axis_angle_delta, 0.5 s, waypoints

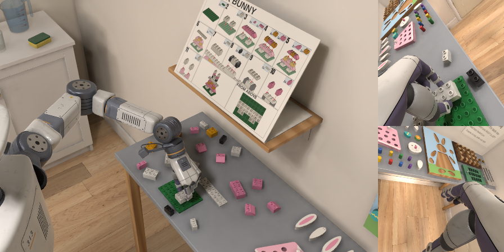R 444 -238 1027, 0 0 -100, 100 0 0, 96, tips 15 -12 123, 21 106 124, 4 106 125, -13 107 122, -28 104 102. L 484 296 843, 0 0 -100, -53 85 0, 15, tips 15 -26 124, 15 -67 125, 6 -45 63, -10 -42 56, -22 -42 51. Base. Camera 449 -612 1944, 4 75 -66, 100 -6 0

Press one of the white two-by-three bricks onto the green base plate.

right position: 0.0 0.0 0.0
left position: -0.2 0.1 -0.7; rotation: -0.36 0.68 -0.64 1.2; gripper: 0.0; thumb: 0.2 -2.4 -0.8; index: 0.3 2.2 -0.8; middle: 0.0 0.0 0.0; ring: 0.0 0.0 0.0; little: 0.0 0.0 0.0
base: 0.0 0.0 0.0
